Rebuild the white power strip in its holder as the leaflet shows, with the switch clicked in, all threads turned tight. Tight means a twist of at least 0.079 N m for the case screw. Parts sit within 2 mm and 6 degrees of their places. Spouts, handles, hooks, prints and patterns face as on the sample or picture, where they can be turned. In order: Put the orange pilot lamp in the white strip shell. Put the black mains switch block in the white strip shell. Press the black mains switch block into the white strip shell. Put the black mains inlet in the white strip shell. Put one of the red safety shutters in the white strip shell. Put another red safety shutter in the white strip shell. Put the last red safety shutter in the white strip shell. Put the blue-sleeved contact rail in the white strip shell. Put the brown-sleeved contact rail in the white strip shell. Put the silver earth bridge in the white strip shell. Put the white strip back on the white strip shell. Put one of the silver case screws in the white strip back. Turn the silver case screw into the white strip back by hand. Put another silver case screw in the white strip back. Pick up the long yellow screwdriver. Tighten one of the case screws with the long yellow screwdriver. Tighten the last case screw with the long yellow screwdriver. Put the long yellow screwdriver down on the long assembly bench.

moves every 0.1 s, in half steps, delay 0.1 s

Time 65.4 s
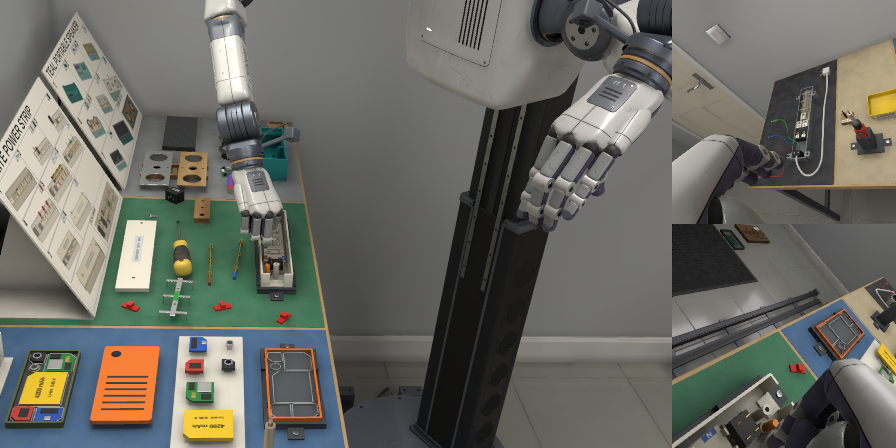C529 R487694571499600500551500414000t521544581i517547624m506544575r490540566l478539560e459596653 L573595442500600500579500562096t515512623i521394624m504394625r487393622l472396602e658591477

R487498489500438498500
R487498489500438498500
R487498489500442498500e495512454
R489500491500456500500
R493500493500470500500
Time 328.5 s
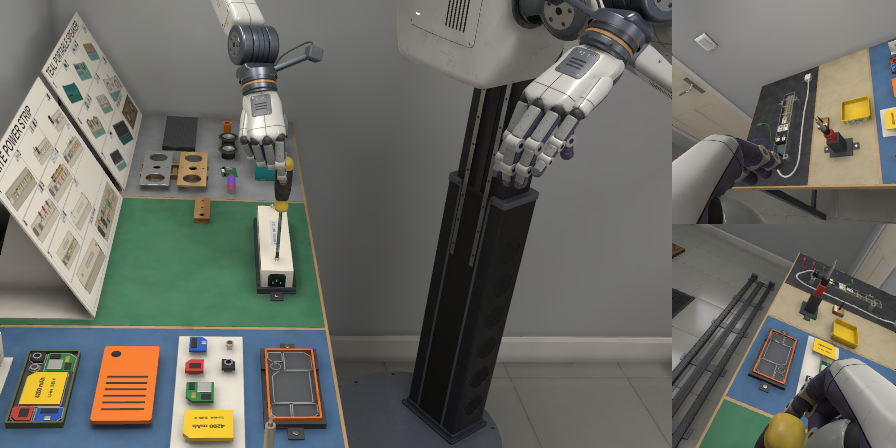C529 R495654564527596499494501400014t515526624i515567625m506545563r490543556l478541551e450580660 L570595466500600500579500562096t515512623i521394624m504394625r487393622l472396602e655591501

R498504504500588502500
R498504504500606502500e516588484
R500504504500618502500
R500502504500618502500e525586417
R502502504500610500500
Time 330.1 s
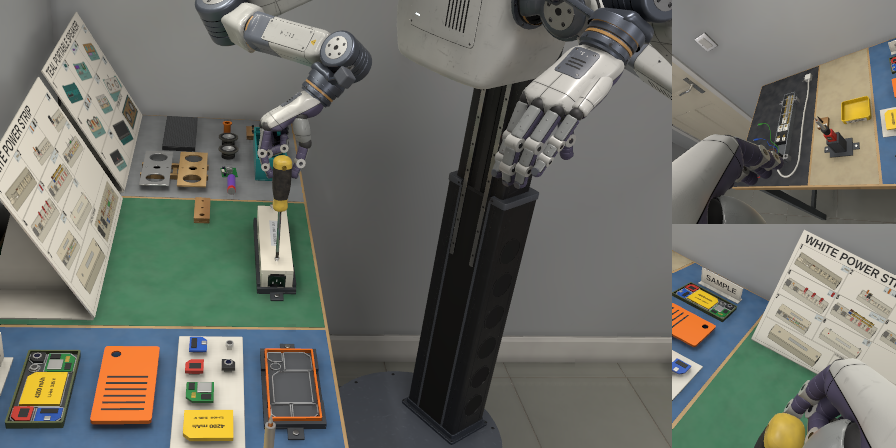C529 R494653565505596474401501485014t515526624i515567625m506545563r490543556l478541551e460610641 L570595466500600500579500562096t515512623i521394624m504394625r487393622l472396602e655591501

R498486498500474500500e482470520
R498490496500446500500e473452547
R498494496500422500500e470440574
R499498494500398500500
R501500494500386500500e476424589
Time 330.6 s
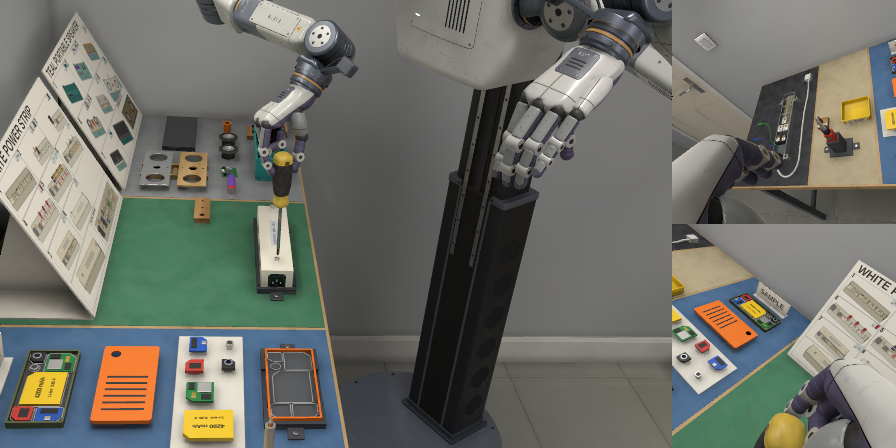C529 R494652564514597478414501449014t515526624i515567625m506545563r490543556l478541551e455602649 L570595466500600500579500562096t515512623i521394624m504394625r487393622l472396602e655591501

R499500494500384500500
R501498494498392498500e484414532
R501496492498406498500
R501496492498424498500e487412475
R501498494498438498500e491416459
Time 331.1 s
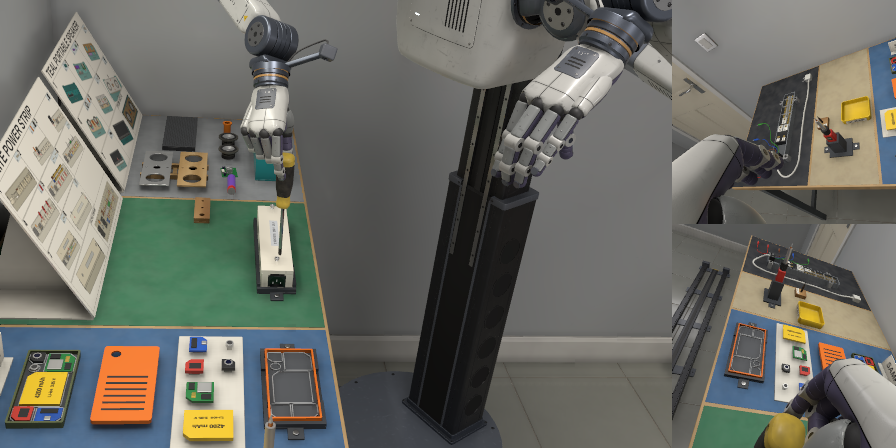C529 R495652563526597498490501401014t515526624i515567625m506545563r490543556l478541551e450579659 L570595466500600500579500562096t515512623i521394624m504394625r487393622l472396602e655591501

R500498496498442500500
R498498496498444500500e499482474
R500498496500440500500e501540490
R504500498500434498500e505580489
R504500498500430500500e508584481
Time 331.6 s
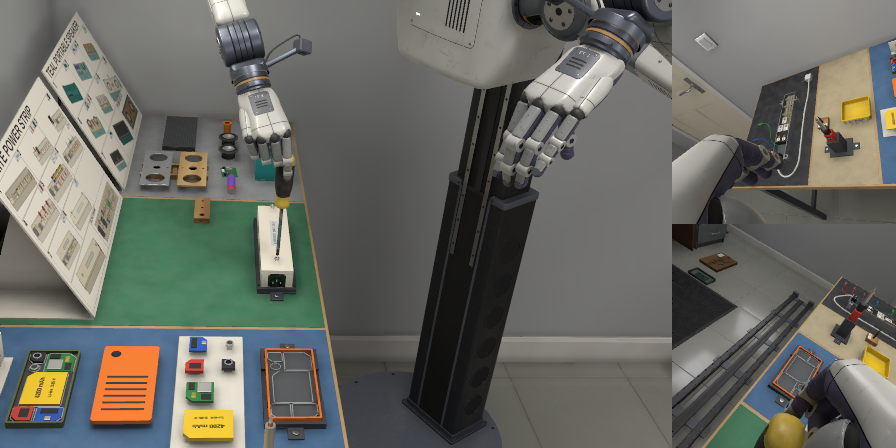C529 R495651563524597509533501405014t515526624i515567625m506545563r490543556l478541551e450574654 L570595466500600500579500562096t515512623i521394624m504394625r487393622l472396602e655591501

R504500496498418500500
R505500495500400500500
R507498493500382498500
R509498493500374498500
R507500495500382500500e534502379
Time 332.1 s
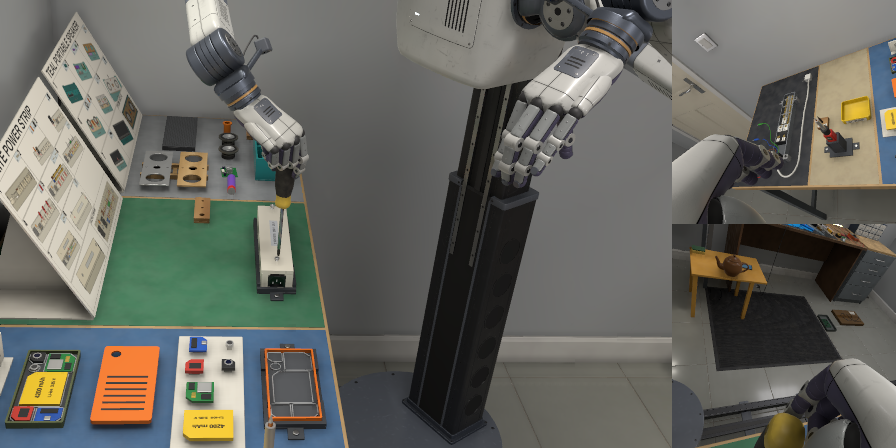C529 R496651562510597524594499467014t515526624i515567625m506545563r490543556l478541551e454590634 L570595466500600500579500562096t515512623i521394624m504394625r487393622l472396602e655591501

R504500498500394500500e536492393
R502500500500414502500e532482412
R502500502500440502500
R500498500500466502500e514484464
hold
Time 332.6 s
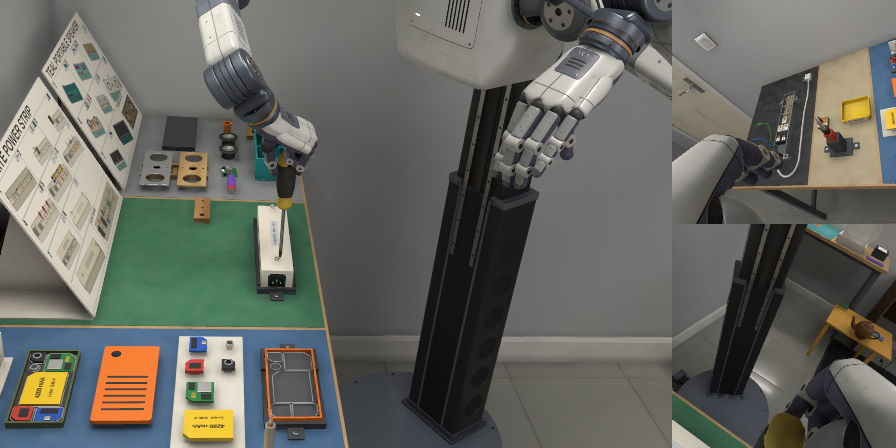C529 R496651562493597525596499529014t515526624i515567625m506545563r490543556l478541551e461587615 L570595466500600500579500562096t515512623i521394624m504394625r487393622l472396602e655591501

R498500500500496500500
hold
hold
R499500506
R497502510
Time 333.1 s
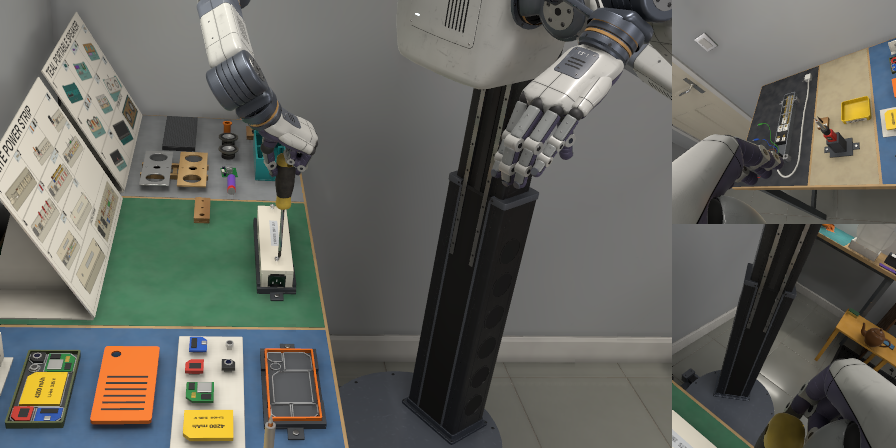C529 R496651562493597525595499531014t515526624i515567625m506545563r490543556l478541551e461587615 L570595466500600500579500562096t515512623i521394624m504394625r487393622l472396602e655591501

R496504515
R493504513
R495508509
R498512504
R500512502500506500500
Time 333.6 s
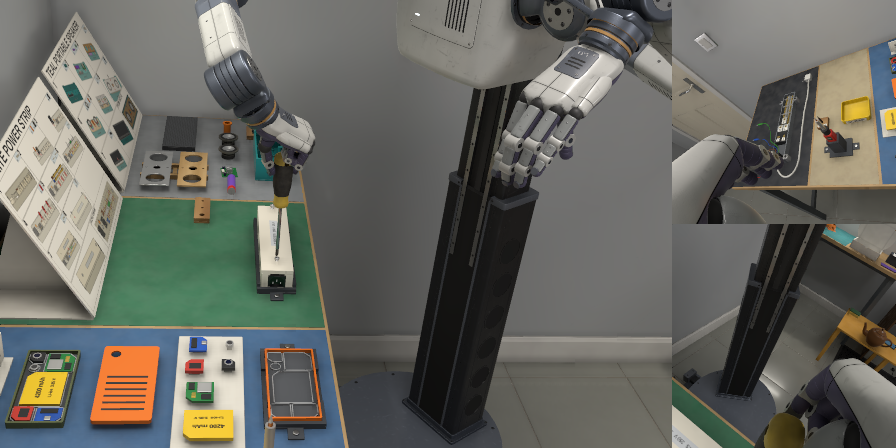C529 R495653565493597525595499531014t515526624i515567625m506545563r490543556l478541551e460588617 L570595466500600500579500562096t515512623i521394624m504394625r487393622l472396602e655591501

R500510500500516500500
R500506500500540500500
R498504500500564500500e478504553
R496504500500592500500t502524493
R494504501500614500500e465498615
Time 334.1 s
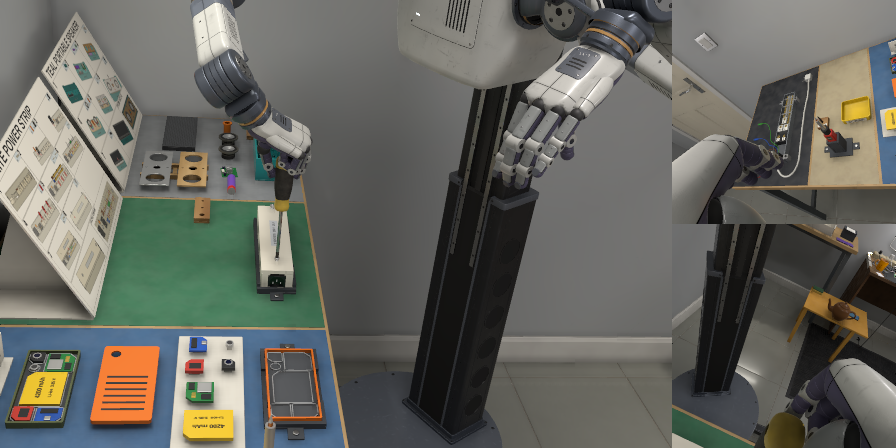C529 R495654564502597526600500493014t515526624i515567625m506545563r490543556l478541551e456589627 L570595466500600500579500562096t515512623i521394624m504394625r487393622l472396602e655591501

R494504503500626500500
R495504505500628500500e475484632
R496504504498610498500
R498502502498594498500e491466576
R498504500500582500500
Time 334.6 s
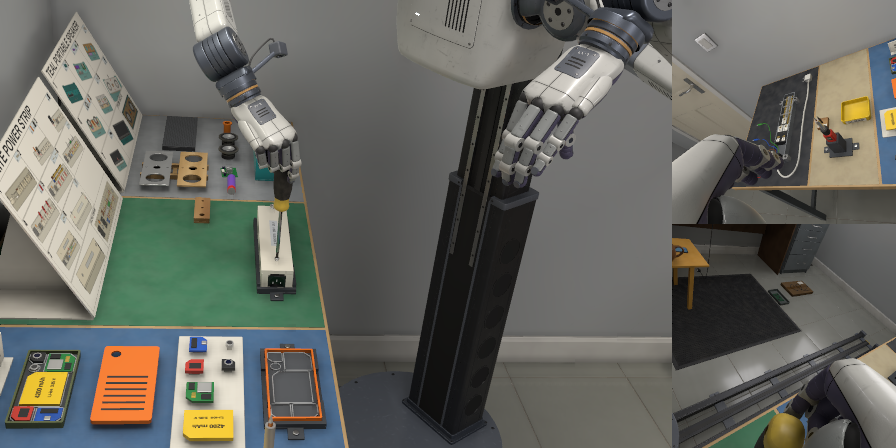C529 R495654565522597513554499416014t515526624i515567625m506545563r490543556l478541551e451585653 L570594466500600500579500562096t515512623i521394624m504394625r487393622l472396602e655591501

R498504500500574500500e494444531
R500504502500564500500
R502504504500558500500
R502504504500558500500
R500504502500562500500
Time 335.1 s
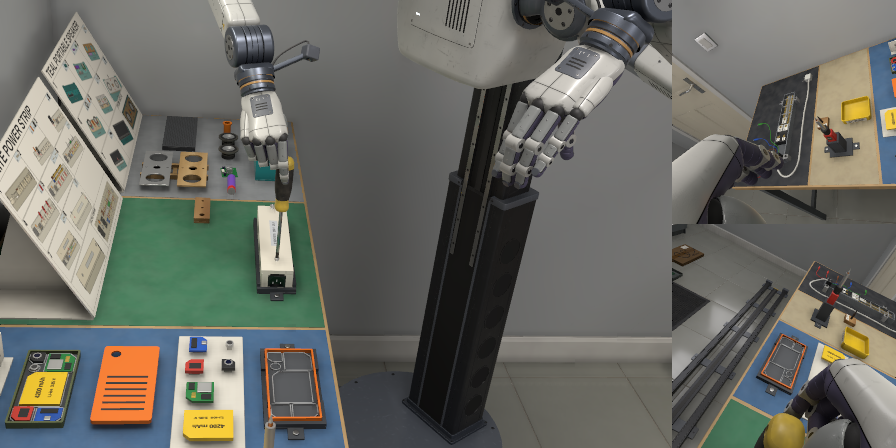C529 R495654564526597502507500400014t515526624i515567625m506545563r490543556l478541551e450577658 L570595466500600500579500562096t515512623i521394624m504394625r487393622l472396602e655591501

R498504502500574500500
R498504502500586500500
R500504502498602502500e519590488
R500504500498614502500
R502504500498620502500e528590412
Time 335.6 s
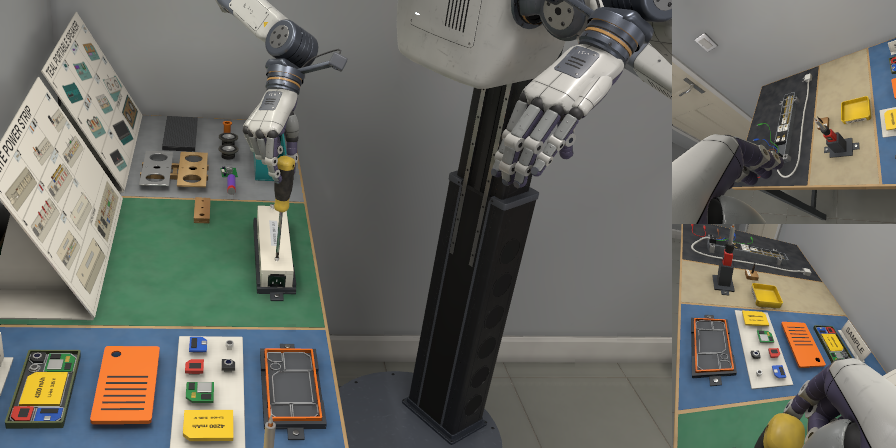C529 R495654565519597483435500424015t515526624i515567625m506545563r490543556l478541551e454597660 L570594466500600500579500562096t515512623i521394624m504394625r487393622l472396602e655591501

R502504500500614500500
R502502500500594502500
R502502500502568502500e532552428
R500502502502540502500
hold
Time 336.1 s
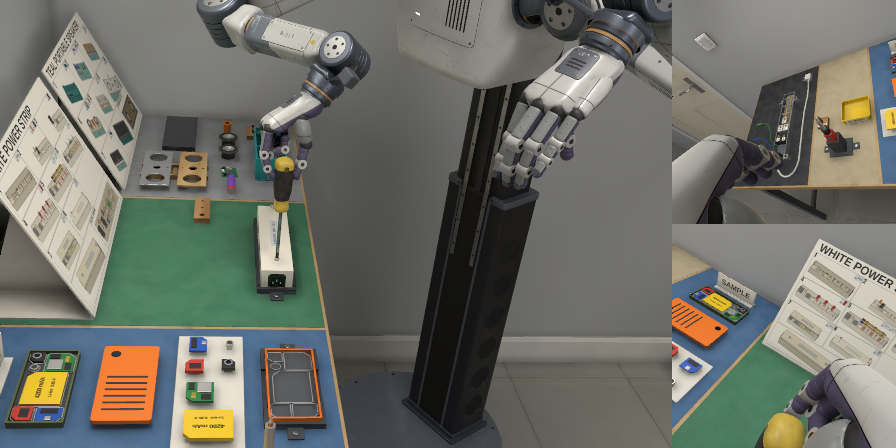C529 R495654564504597474401499483015t515526624i515567625m506545563r490543556l478541551e461612641 L570595466500600500579500562096t515512623i521394624m504394625r487393622l472396602e655591501

hold
hold
hold
R500498498
R500492498
R500486498500490500500t501525492
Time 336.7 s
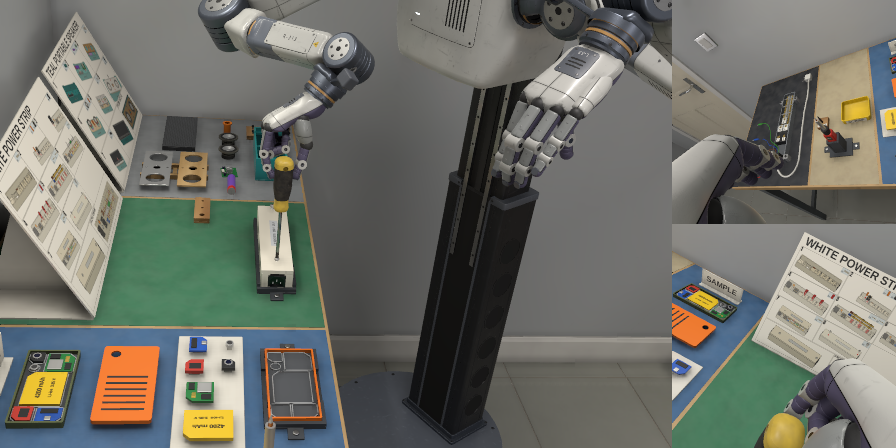C529 R495654564503597475401499485015t515526624i515567625m506545563r490543556l478541551e462612641 L570595466500600500579500562096t515512623i521394624m504394625r487393622l472396602e655591501

R498484500500474500500
R498490500500446500500e470454552
R498496498500422500500e463438579
R498498496500400500500
R498498496500384498500e471418600
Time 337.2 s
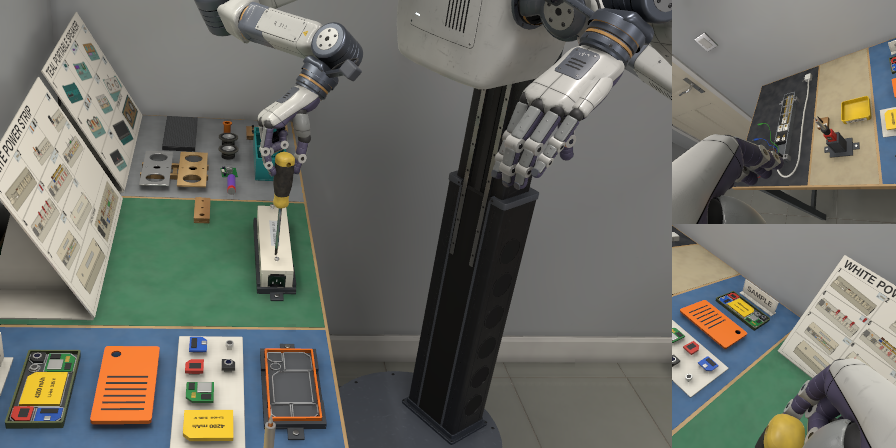C529 R495652564511597477410499456015t514526624i515567625m506545563r490543556l478541551e457605649 L570595466500600500579500562096t515512623i521394624m504394625r487393622l472396602e655591501

R500498496500384498500
R500498496498392498500e481414541
R501498494498406498500
R499496492498422498500e485412476
R499496492498436498500e488416463
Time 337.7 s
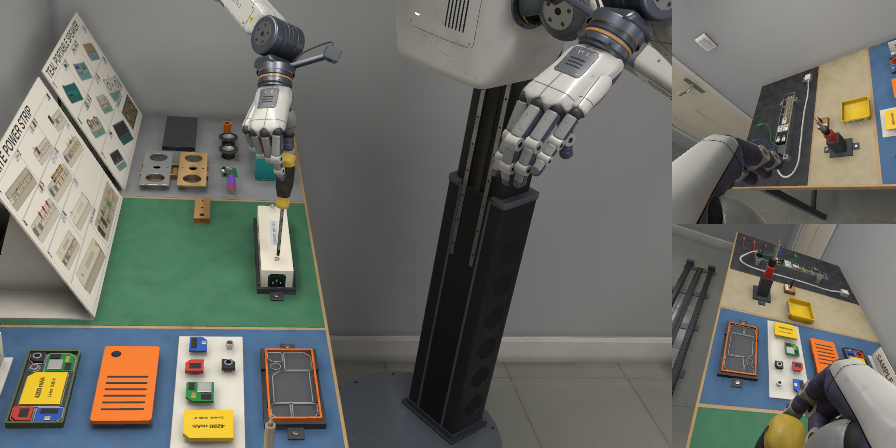C529 R496652564525597496485500401014t514526624i515567625m506545563r490543556l478541551e451582661 L570595466500600500579500562096t515512623i521394624m504394625r487393622l472396602e655591501

R497498494498440498500e493434457
R498500496500442500500
R500498496500438500500e501528478
R502498496500434500500t503525492e506568481
R504500498500432498500e509580475
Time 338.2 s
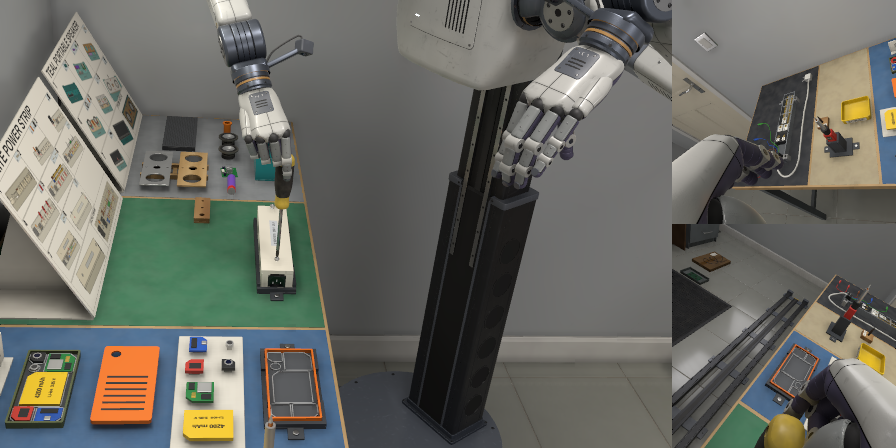C529 R495652563524597509535500406014t514526624i515567625m506545563r490543556l478541551e450580654 L570595466500600500579500562096t515512623i521394624m504394625r487393622l472396602e655591501

R504500498500418498500
R505500495500398500500
R507500493500382500500e521520383
R507500491500378500500e529506370
R505498493500382500500e536498373
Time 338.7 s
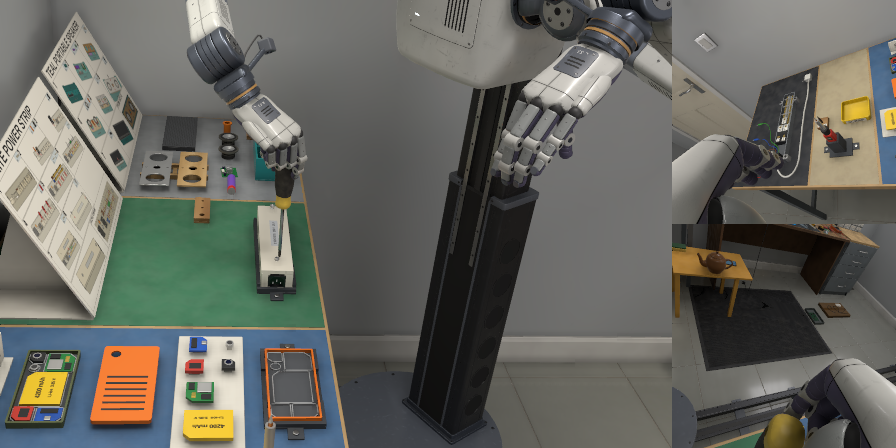C529 R496652563512596524591499458015t514526624i515567625m506545563r490543556l478541551e454589633 L570595466500600500579500562096t515512623i521394624m504394625r487393622l472396602e655591501

R506498497500392500500
R504500500500416500500e532486416
R502500502500442502500
R498500500500468502500
hold
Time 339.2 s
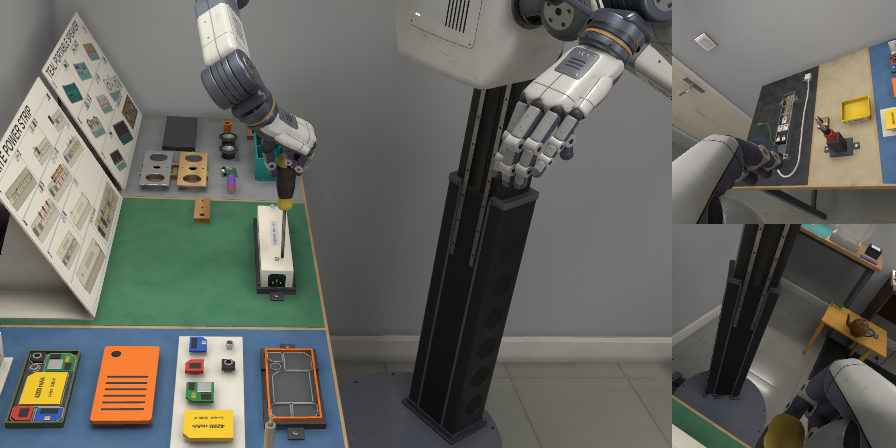C529 R496651562494597525596499528015t514526624i515567625m506545563r490543556l478541551e461587615 L570595466500600500579500562096t515512623i521394624m504394625r487393622l472396602e655591501

hold
hold
hold
R498500504
R495500509
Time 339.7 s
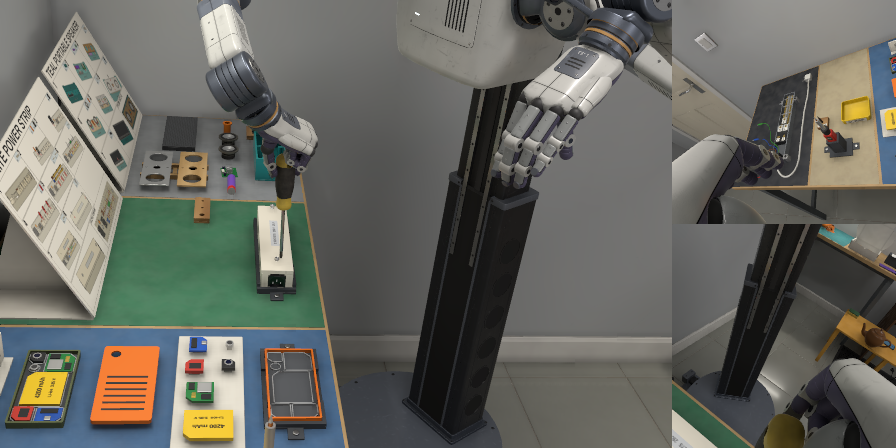C529 R496652562493597525595499531015t514526624i515567625m506545563r490543556l478541551e461587615 L570595466500600500579500562096t515512623i521394624m504394625r487393622l472396602e655591501

R491502513
R491502513
R493506511e495496509
R496508504
R500512500t504525492
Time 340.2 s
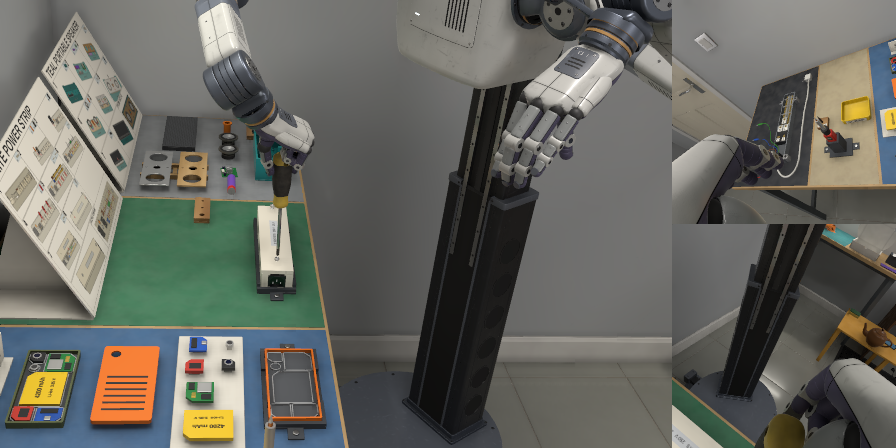C529 R494653565493597525595499531015t514526624i515567625m506545563r490543556l478541551e460587617 L570595466500600500579500562096t515512623i521394624m504394625r487393622l472396602e655591501

R500512498500506500500
R500508500500520500500
R498504502500540500500
R496504502500568500500e475506561
R494504503500592500500
